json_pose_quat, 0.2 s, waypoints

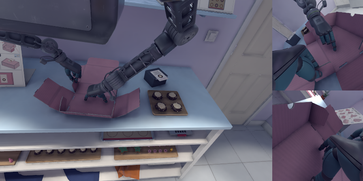R 253 -27 13, 29 4 -96, -3 100 3, 70, tips 14 -12 121, 16 102 125, 6 44 74, -10 40 66. L 332 104 71, 7 1 -100, 0 100 1, 0, tips 15 -39 124, 17 -52 126, 6 -44 66, -10 -41 58. Base. Camera -351 -196 624, 77 -6 -64, 3 -99 13
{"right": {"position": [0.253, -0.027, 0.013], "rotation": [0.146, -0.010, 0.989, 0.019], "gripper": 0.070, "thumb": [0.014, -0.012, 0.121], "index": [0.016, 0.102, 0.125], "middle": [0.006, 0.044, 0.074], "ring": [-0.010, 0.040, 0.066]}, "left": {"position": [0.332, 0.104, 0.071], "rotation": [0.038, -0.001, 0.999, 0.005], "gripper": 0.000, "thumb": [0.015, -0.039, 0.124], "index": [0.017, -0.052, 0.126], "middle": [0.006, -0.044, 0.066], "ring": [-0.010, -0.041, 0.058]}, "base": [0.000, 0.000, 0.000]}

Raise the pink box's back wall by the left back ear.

{"right": {"position": [0.254, -0.032, 0.005], "rotation": [0.145, -0.009, 0.989, 0.007], "gripper": 0.055, "thumb": [0.019, -0.008, 0.123], "index": [0.018, 0.091, 0.127]}, "left": {"position": [0.314, 0.104, 0.076], "rotation": [0.052, -0.001, 0.999, 0.001], "thumb": [0.018, -0.060, 0.115], "index": [0.021, -0.029, 0.115], "middle": [0.006, -0.044, 0.063], "ring": [-0.010, -0.041, 0.057]}}
